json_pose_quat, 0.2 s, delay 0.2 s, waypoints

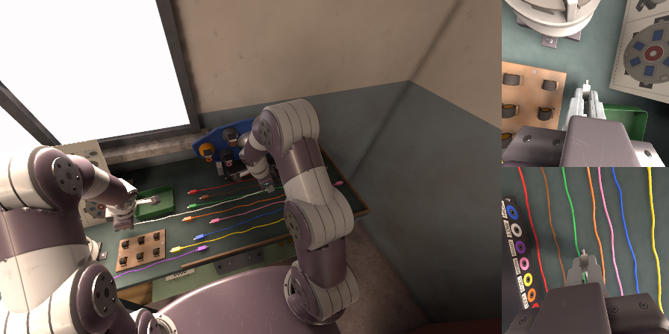R 437 -228 41, 0 -34 -94, -100 0 0, 12. L 429 299 48, 16 34 -92, 98 1 17, 12. Base. Camera 19 -22 684, 63 -19 -75, -29 -96 0
{"right": {"position": [0.437, -0.228, 0.041], "rotation": [0.122, 0.698, -0.695, 0.122], "gripper": 0.012}, "left": {"position": [0.429, 0.299, 0.048], "rotation": [0.063, -0.681, -0.706, -0.183], "gripper": 0.012}, "base": [0.000, 0.000, 0.000]}

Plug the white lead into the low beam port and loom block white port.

{"right": {"position": [0.435, -0.226, 0.141], "rotation": [0.075, 0.691, -0.701, 0.157], "gripper": 0.000}, "left": {"position": [0.422, 0.295, 0.140], "rotation": [0.064, -0.681, -0.707, -0.183], "gripper": 0.000}}
